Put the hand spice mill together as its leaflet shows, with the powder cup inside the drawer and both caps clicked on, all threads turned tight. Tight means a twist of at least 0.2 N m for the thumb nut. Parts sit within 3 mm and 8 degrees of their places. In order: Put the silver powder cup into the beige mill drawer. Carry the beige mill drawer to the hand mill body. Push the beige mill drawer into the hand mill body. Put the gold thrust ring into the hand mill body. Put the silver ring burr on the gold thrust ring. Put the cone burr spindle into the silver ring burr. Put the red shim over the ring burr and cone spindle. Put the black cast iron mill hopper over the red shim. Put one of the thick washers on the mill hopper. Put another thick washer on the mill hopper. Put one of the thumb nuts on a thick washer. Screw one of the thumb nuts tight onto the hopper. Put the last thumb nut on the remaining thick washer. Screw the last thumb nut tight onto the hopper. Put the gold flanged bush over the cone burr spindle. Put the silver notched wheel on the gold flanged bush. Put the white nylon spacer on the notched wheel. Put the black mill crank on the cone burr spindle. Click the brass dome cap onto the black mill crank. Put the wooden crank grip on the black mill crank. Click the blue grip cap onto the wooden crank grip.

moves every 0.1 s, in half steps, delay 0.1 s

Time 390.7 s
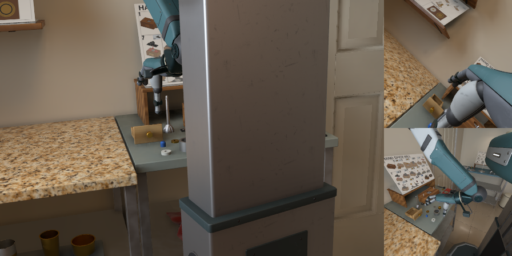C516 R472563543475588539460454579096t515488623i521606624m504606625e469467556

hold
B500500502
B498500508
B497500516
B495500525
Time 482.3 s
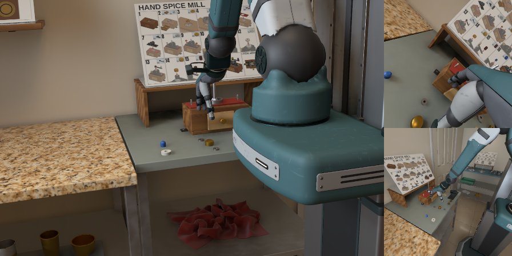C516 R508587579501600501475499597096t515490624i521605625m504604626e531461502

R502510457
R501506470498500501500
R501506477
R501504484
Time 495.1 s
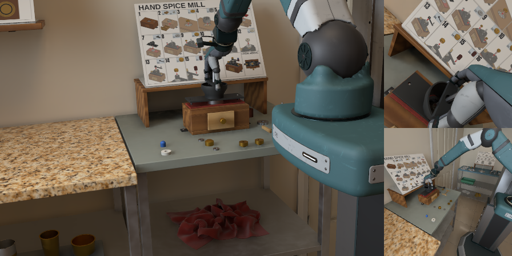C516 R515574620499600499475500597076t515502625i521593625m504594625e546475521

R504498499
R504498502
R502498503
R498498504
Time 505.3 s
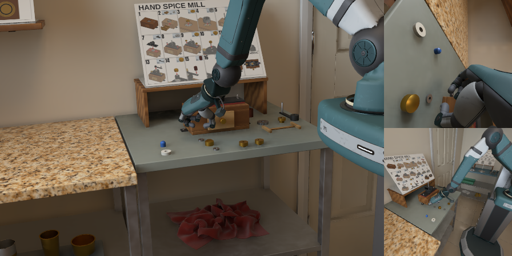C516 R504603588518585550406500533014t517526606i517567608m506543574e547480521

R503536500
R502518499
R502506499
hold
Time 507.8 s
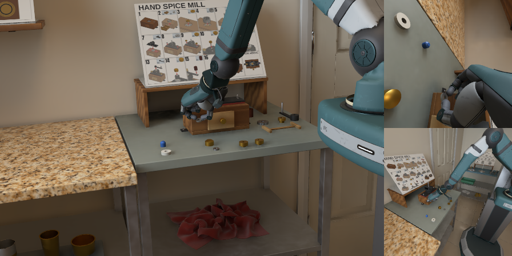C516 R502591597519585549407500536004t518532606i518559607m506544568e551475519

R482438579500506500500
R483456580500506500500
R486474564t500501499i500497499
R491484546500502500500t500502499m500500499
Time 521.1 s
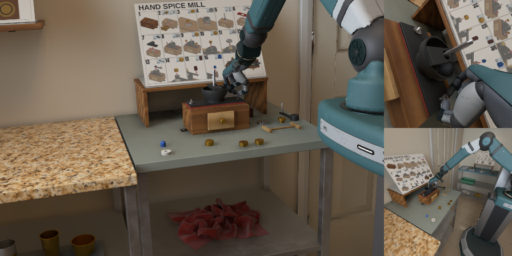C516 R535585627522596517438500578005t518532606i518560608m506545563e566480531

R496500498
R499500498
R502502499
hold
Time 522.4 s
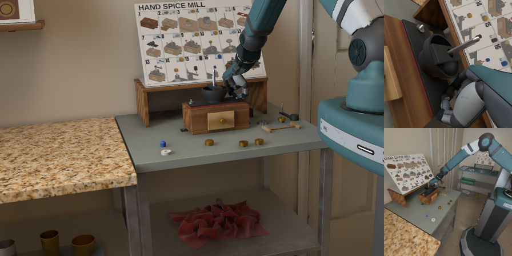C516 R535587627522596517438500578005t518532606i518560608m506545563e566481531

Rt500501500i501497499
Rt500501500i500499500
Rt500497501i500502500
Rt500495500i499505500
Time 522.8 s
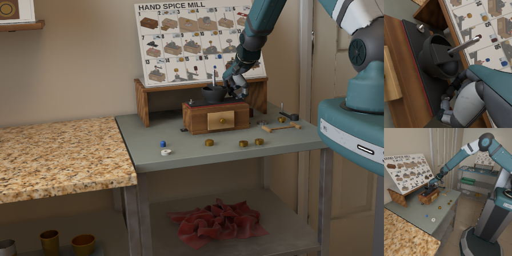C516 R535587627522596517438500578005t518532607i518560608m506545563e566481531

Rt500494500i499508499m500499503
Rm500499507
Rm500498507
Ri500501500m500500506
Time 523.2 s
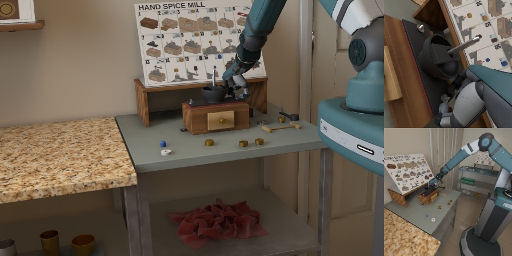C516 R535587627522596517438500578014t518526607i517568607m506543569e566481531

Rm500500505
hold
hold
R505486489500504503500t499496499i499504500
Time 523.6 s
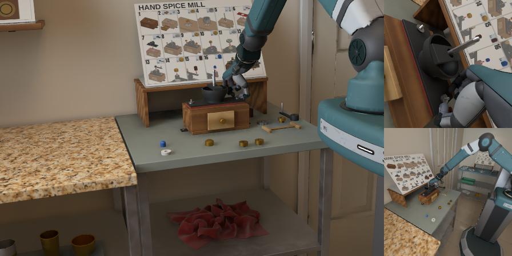C516 R535587627522596517438500578015t518526607i517568607m506543573e566481531

R509472479497508507500m500500501
R514472461494514509500t499497500
R518486446494518512500
R518506436494518512500
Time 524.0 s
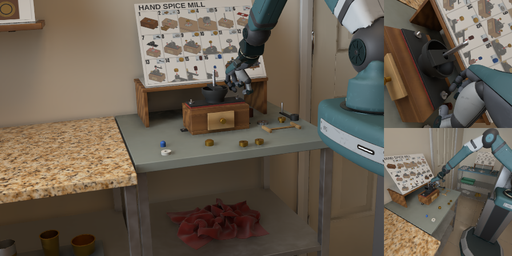C516 R537583621518597513444499583020t517522606i517572607m506543574e567476528

R517520430492514510500
R512532426492512510500
R510536424494512509500
R511538422494510509500
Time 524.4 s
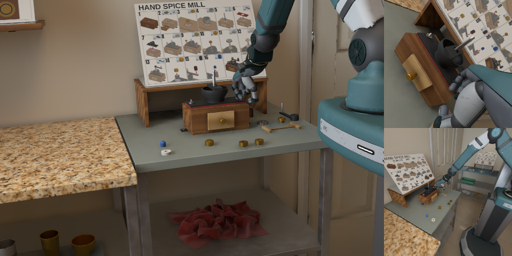C516 R540589603511599507454499589020t517522607i517572607m506543574e569469522

R511536422494510509500
R512536420494510509500
R514536422496510508500
R515532424495508506500
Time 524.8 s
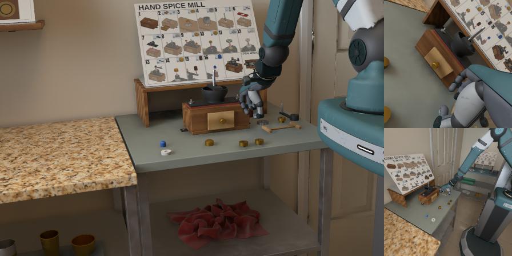C516 R543596586505600503461499592020t517522607i517572607m506543574e569467519

R513528432495508506500
R510522449496506505500
R506516464497504502500
R504512475497502502500
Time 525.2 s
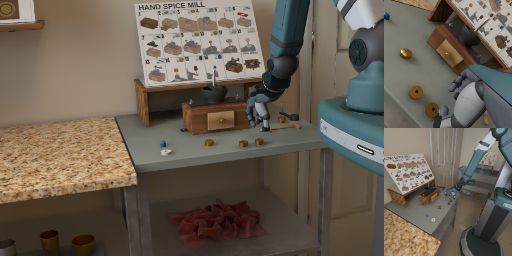C516 R545601575501600501465500594020t517522607i517572607m506543574e569466518

R503508480498502501500
R502506486498502501500
hold
hold
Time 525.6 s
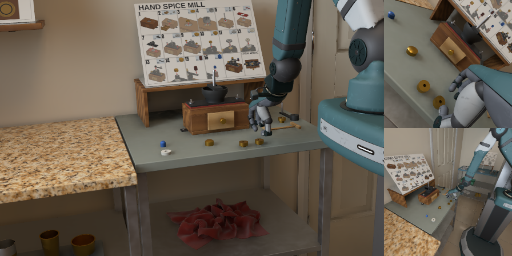C516 R546602572500600500466500594020t517522607i517572607m506543574e569466518

hold
R500518500
R500536500
R500538500
R500528500
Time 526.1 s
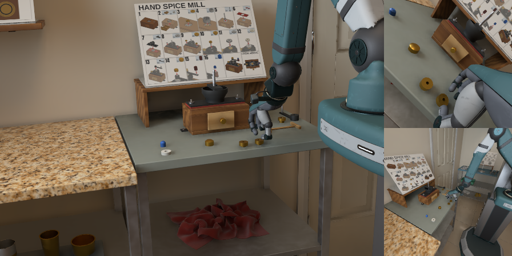C516 R546607572500600499466501594020t517522607i517572607m506543574e567470522

hold
R500504500
hold
hold
Rt501505500i501495500
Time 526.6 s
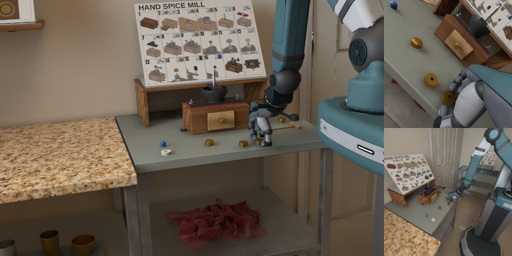C516 R546610572500600500466501594020t517522607i517572607m506543574e567472524

hold
Ri501495500
Rt500502500i500495500
Ri500495500
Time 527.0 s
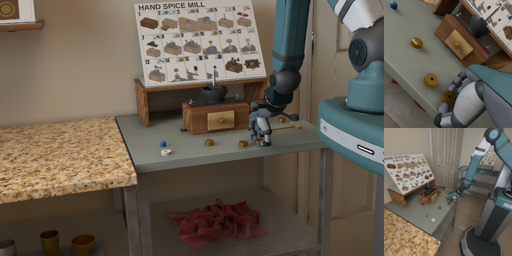C516 R546610572500600500466501594013t517527607i518566608m506543574e567472524

Ri499500500
Rt500500499i500499499m500500499
Rt500502498i501497498m500500497
Rt500504498i501495498
Rm500500497
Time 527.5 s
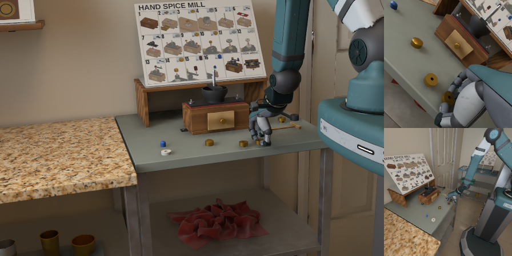C516 R546610572500600500466501594012t517527606i518564607m506543572e567472524

Rt501505499i501494498m500500497
Rt500504499m500500497
Rt500501500i501496499m500500497
Ri500497499m500500497
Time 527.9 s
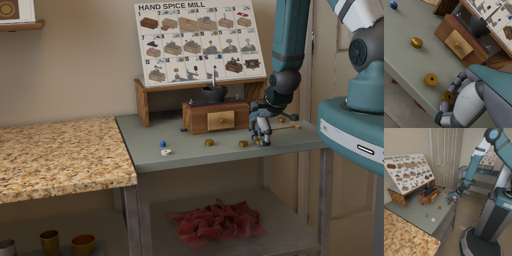C516 R546610572500600500466501594010t518528606i518564608m506543569e567472524

Rm500501498
hold
hold
R498482514
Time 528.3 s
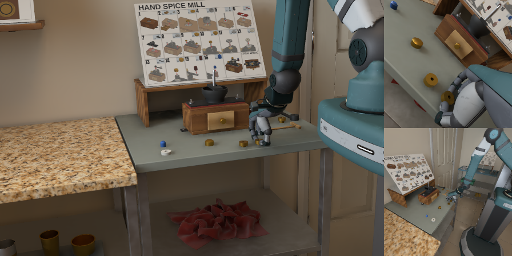C516 R546610572500600500466501594011t518528606i518564608m506544566e567472524

R493462532
R489450557500502500500
R486448574
R484448585500504500500
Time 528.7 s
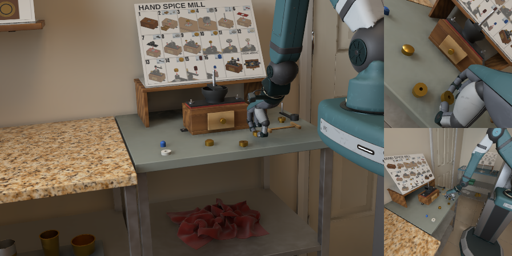C516 R544602580501600500467501594011t518528606i518564608m506544566e568468521

R485450586
R484452589503502500500
R483454590503502500500
R484456589500502500500
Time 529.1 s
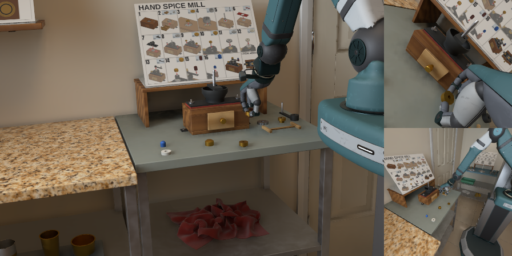C516 R541593596500600500469500595011t518528606i518564608m506544566e569469521

R483456588500502500500
R484458582
R487462575503502500500t499501499i501496498
R491474557
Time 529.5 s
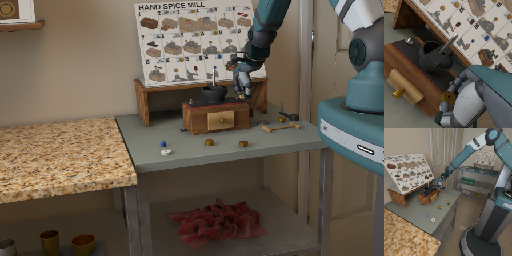C516 R537584615501600499470501595011t518528606i518564608m506544566e569473525

R494484541
R495494528
R495502521
R498504511
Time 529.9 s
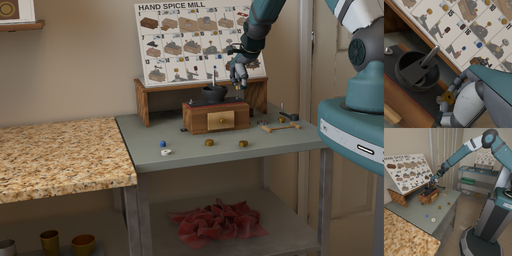C516 R536580625501600500470500596011t518528606i518564608m506544566e568477529

hold
hold
hold
R500510500
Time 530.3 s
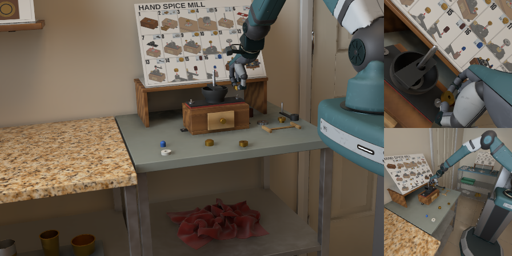C516 R535580626501600500470500596011t518528606i518564608m506544566e568478530

R499520498
R499520498
R500512500
hold
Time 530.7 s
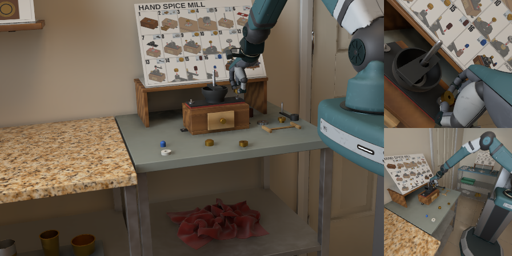C516 R535584626500600500470500596011t518528606i518564608m506544566e568480531

R500502500
hold
hold
R500500497
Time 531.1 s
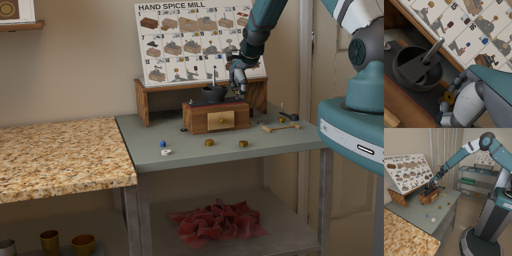C516 R535584626500600500470500596011t518528606i518564608m506544566e568480531

hold
R502502499
R502502503498502501500
R501502504
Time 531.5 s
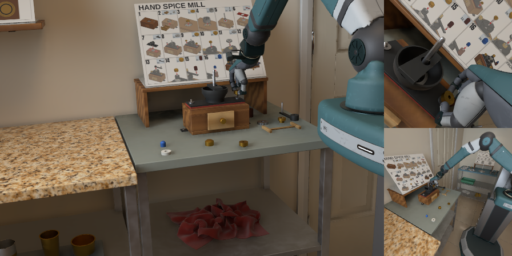C516 R535584626500600500471500596011t518528606i518564607m506544566e568480531

R497502502500500500500
R496502498
R497500495
R500500497
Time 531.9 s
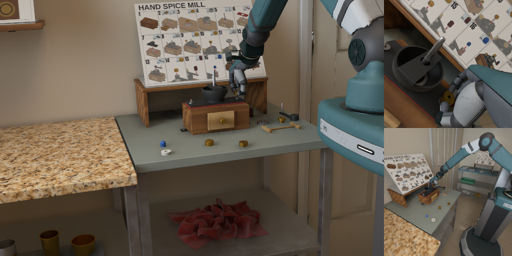C516 R535585626500600500471500596011t517528606i518564608m506544566e567480531

R502502499
Ri501495498
R502504499
Ri500496498
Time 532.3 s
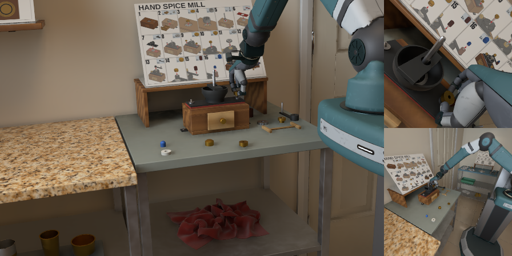C516 R535585626500600500471500596011t517528606i518564608m506544566e567480531

hold
Rt500501500i500495498
Ri501495498m500500499
Ri501496499
Ri500499500
Rt500499500i500501500m500500501
Rt500497501i500503500m500500501
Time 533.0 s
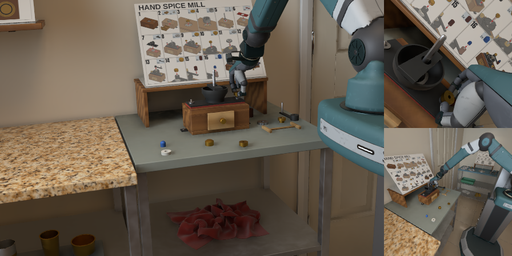C516 R535586626500600500471500596012t517528607i517566608m506544566e567480531

hold
Rt500499499
Rt500500499
hold
Rm500500503
Rm500499505
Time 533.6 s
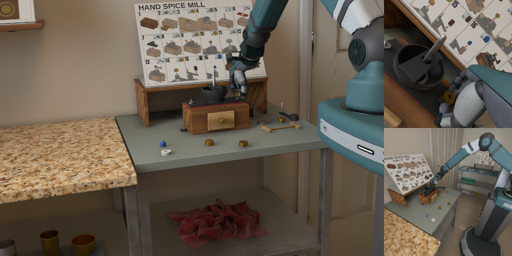C516 R535586626500600500471500596015t517526606i518568608m506544567e567480531

Rm500500505
R497500500m500500504
R489502498500498500500m500500503
R479506495500496500500
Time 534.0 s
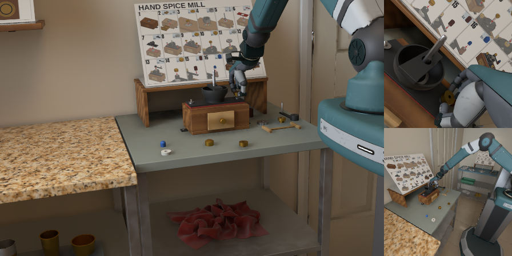C516 R534586626500600500470500596015t517526606i518568608m506544573e567481531

R484506487500496500500
R497502482
R528498495500504500500
R551498513500510500500
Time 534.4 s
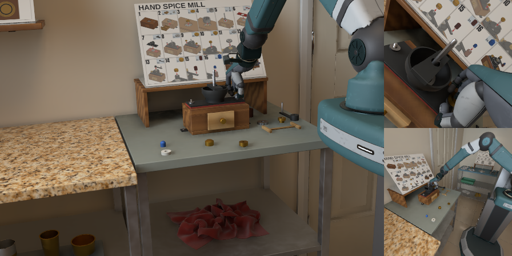C516 R533586623500600500469500595015t517526606i518568608m506543574e566480531

R540500528i499498499
R507500531
R466500514500496500500
R447502491500490500500
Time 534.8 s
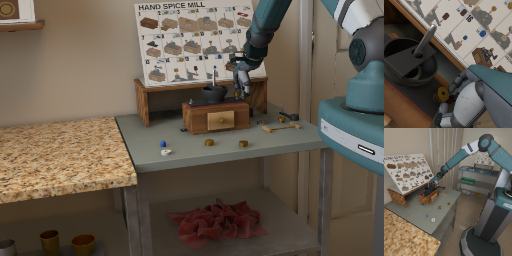C516 R536587629500600499472501596016t515525607i517568608m506543574e568482533

R462500473
R492502471t504502499
R534500486500504500500t501501500
R557496509500510500500
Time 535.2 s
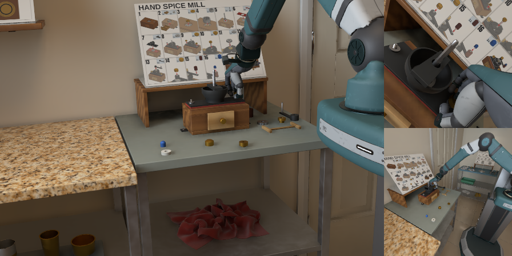C516 R533587624500600500469500595015t518526606i517568608m506543574e566480531

R538500527
R505502531
R467500516500496500500
R447500491500492500500
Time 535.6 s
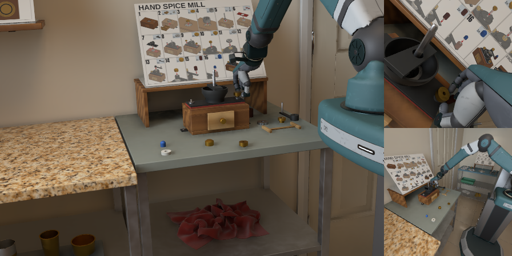C516 R537587629500600500473500596015t517526607i517568608m506543574e569482533

R462498473500492500500
R492500471
R534502486500504500500t501501499
R556498507501510502500
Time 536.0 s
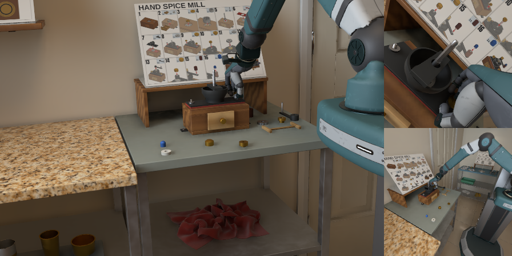C516 R533587624501600500469501595015t517526607i517568608m506543574e566481531

R538500527
R505500531
R467500516500496500500
R447500491500490500500
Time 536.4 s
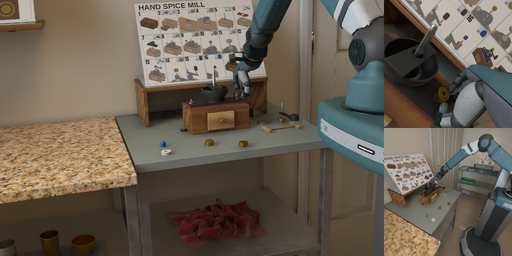C516 R537587629500600500473500596015t517526606i517568608m506543574e569482533

R462500473
R492502471
R534502486500504500500
R555498508500510500500
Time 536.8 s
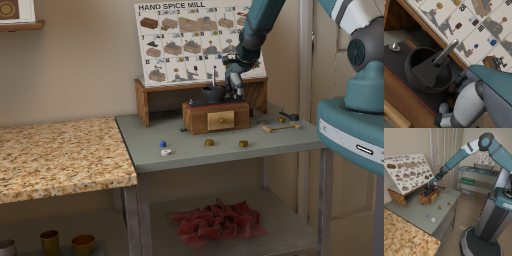C516 R534587624500600501470500595016t517526606i517569608m506543574e567480531

R538500527
R505500531
R469500515500496500500
R447500491500492500500
